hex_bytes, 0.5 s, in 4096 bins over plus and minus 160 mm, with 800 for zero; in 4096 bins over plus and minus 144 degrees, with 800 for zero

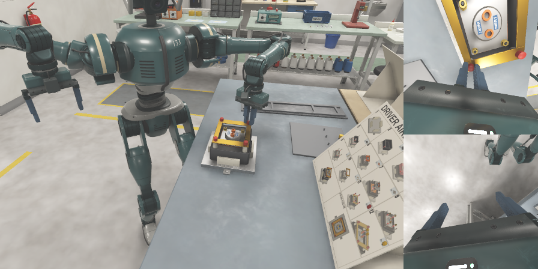R -423 369 671, 0 100 0, 79 0 62, 110. L 183 495 835, 0 100 -1, -74 0 67, 14. Base. Camera 604, 0 56 83, 100 -1 0

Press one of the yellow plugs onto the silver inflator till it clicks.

8008008008008008000007FD8037F9801800800C7F800800800
